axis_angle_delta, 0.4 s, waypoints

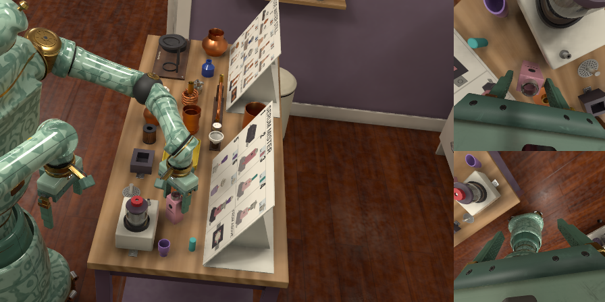R 401 -129 1000, 0 0 -100, 0 -100 0, 110. L 567 152 832, -1 -1 -100, -92 40 0, 65. Base. Camera 1005 -924 2066, -21 72 -66, 92 37 11

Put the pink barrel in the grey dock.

right position: 0.0 0.0 0.0
left position: 0.0 0.0 0.0; gripper: 3.2
